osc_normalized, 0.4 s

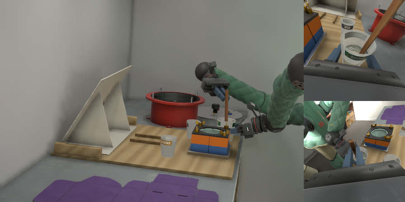R 592 -501 177, -17 91 -37, 98 19 1, 11. L 600 -450 51, 82 -47 -32, -50 -86 0, 67. Base. Camera 1301 1446 576, -20 -96 -21, -98 19 7

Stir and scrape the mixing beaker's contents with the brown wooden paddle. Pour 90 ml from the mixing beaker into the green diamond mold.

[-0.078, 0.363, -0.011, 0.000, 0.000, 0.000, 1.00, -0.001, 0.006, 0.004, 0.000, 0.000, 0.000, -0.16, 0.001, 0.000, 0.001]
